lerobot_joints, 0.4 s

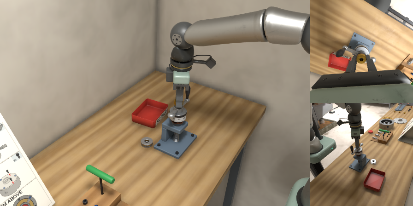R joints -20 18 -22 93 7 70 146, 538 25 181, 0 0 -100, -51 86 0, 29. Torso joints 452. Camera 146 790 747, 44 -70 -56, -84 -55 2
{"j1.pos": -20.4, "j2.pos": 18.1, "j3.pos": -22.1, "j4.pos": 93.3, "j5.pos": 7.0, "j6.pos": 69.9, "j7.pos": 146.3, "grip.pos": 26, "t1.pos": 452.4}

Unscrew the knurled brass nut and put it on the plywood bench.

{"j1.pos": -14.4, "j2.pos": 17.4, "j3.pos": -14.5, "j4.pos": 93.2, "j5.pos": 4.5, "j6.pos": 69.8, "j7.pos": 100.9, "grip.pos": 0, "t1.pos": 452.6}
